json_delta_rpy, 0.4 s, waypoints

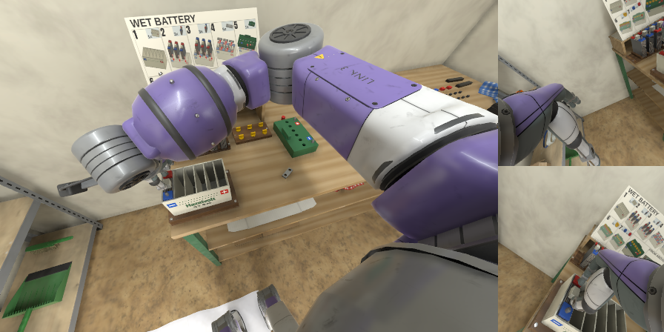R 432 51 1000, 0 0 -100, 99 -16 0, 16, tips 16 24 124, 15 65 126, 7 45 63, -10 43 55. L 331 398 1095, 0 0 -100, -100 0 0, 96, tips 15 12 123, 21 -106 124, 4 -106 125, -13 -107 122. Base. Head -27 53. Camera 120 -34 1372, 53 -28 -80, -46 -89 0

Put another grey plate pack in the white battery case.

{"right": {"position": {"x": 30.4, "y": -15.9, "z": 27.7}, "rotation": {"roll": -0.1, "pitch": 0.0, "yaw": 0.0}, "grip": 0.12, "thumb": {"thumb_x": -1.0, "thumb_y": 4.0, "thumb_z": 1.0}, "index": {"index_x": 0.2, "index_y": 0.5, "index_z": -0.4}, "middle": {"middle_x": 0.0, "middle_y": -1.5, "middle_z": 7.5}, "ring": {"ring_x": 0.1, "ring_y": -2.0, "ring_z": 9.1}}, "left": {"position": {"x": 0.0, "y": 0.0, "z": 0.2}}, "base": {"forward": -0.1, "left": 0.0, "turn_left": 0.0}, "head": {"pan": 0.1, "tilt": -0.1}}
